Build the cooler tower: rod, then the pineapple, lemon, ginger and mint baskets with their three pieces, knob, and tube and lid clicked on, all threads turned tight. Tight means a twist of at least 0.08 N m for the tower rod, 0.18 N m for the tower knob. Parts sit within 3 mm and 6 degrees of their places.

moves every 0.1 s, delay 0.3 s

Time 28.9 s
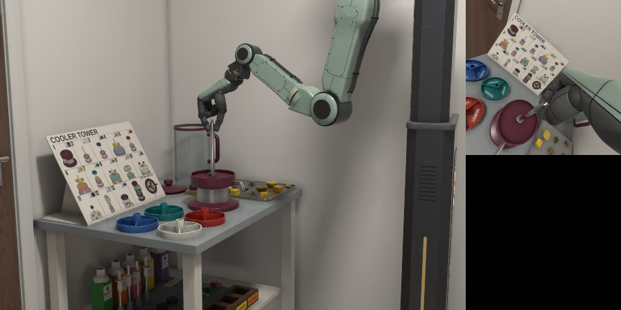C510 R478566779500600500410500544000t518542648i521570650m508553578r487549570e567546721

R500500499501536499500r500502499
R500500500500537499500
R499500500500538499500
R499500500500540499500
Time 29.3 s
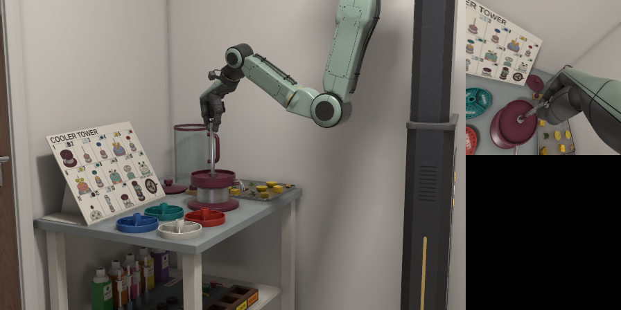C510 R479566779499600499447500585000t519542648i521570650m508554576r487550568e566546717

R500500500500542499500
R500500499500533499500
R499499500500516499500
R500499500
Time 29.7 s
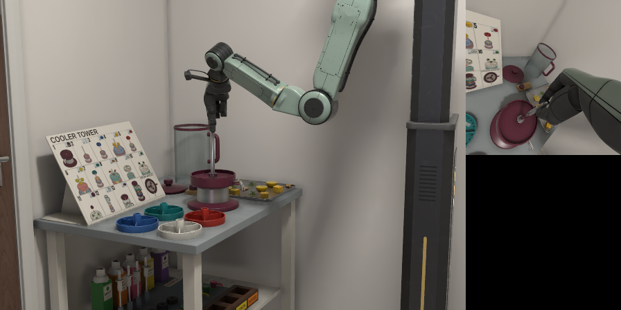C510 R479566779499600500503500600000t519542649i521570650m508554576r487552568e555543719

hold
hold
R500500500499498499500t502506498i501495498
R500500500499494499500t499500500i500499500
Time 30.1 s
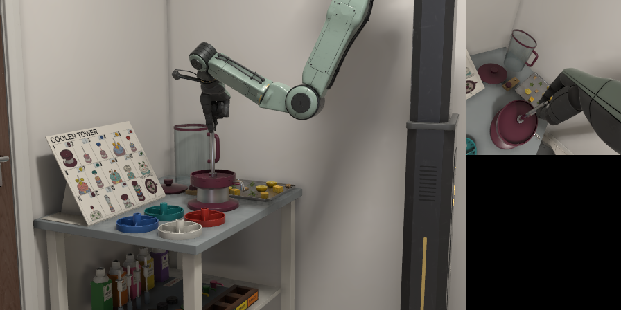C510 R479566779499600501533500594000t519542649i521570650m508554576r487552568e548540720

R500500500500480500500t500499500i500501500
R500500500500465500500
R501500500500460500500t500499500i500501500
R501500501499461501500t500499500
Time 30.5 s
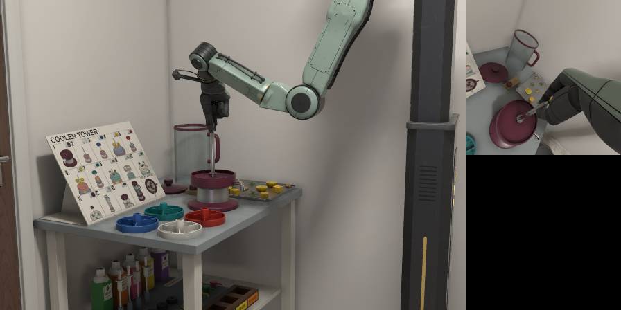C510 R479566779500600500529500596001t519542649i521571650m508554576r487552568e548540720

R500500501499462501500t500497500i500503500
R499500500500463501500
R500500500500464501500i500502500
R500500500500464501500m500498504r500498505
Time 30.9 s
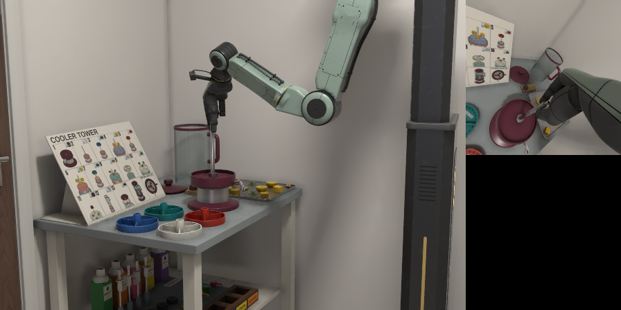C510 R479566779501600499473501596004t519540649i521572650m508554576r487552568e561545718

R500500500500464501500m500499509r500499506
R500501500499465501500m500501507r500499506
R500501501499465500500m500500504r500499506
R499500501499464500500t501499500m499500503r500498505
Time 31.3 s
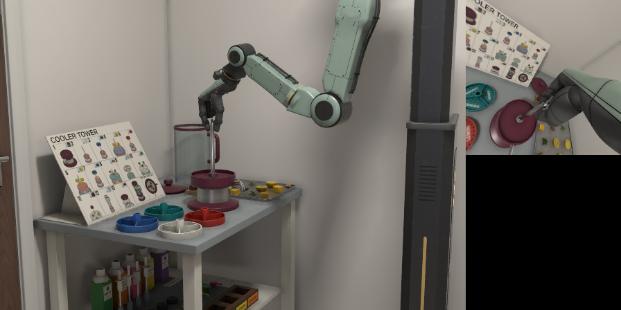C510 R478565779501600500426501567007t519538649i521575650m508553577r487551569e567546719

R499500500499462500500m499500503r500498505
R500500500499461500500
R500500500499459500500m500500503
R500500500499457500500
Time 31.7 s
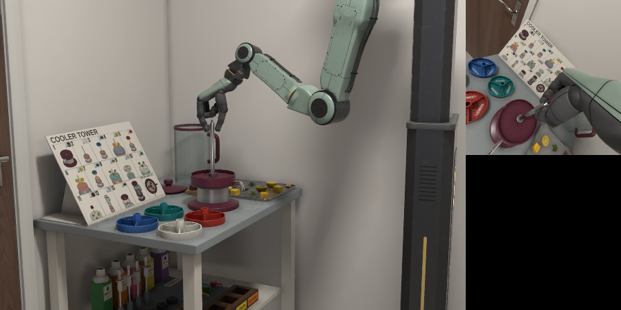C510 R478566779501600500402501518007t519538649i521575650m508552584r487549577e565544725

R500499500499468500500m500500502
R500499500499486500500m500500502
Rm500500501
hold
